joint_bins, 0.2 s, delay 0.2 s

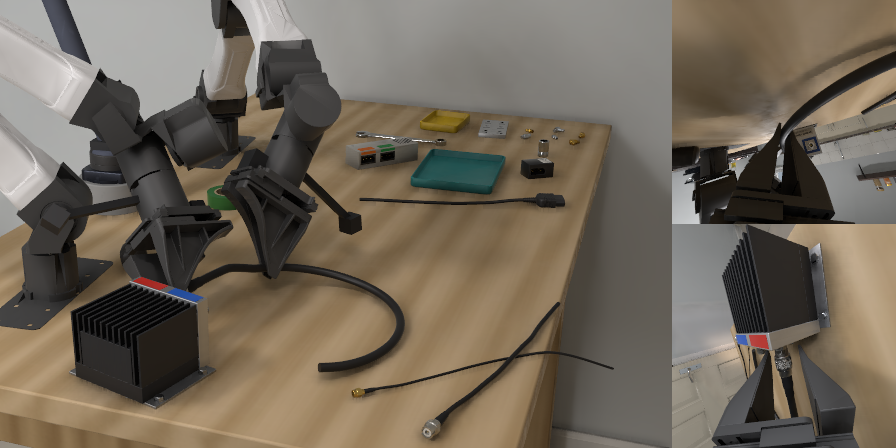R joints 20 -41 164 30 132 -53, 242 -382 52, 55 -51 -66, -65 23 -73, 36. L joints 59 47 68 30 58 -68, 315 -231 29, -21 -69 -69, 72 -59 37, 9. Camera 636 -1279 510, -21 91 -36, 97 23 1

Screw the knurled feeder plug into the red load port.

99 192 68 186 91 99 122 128 128 128 128 128 128 18
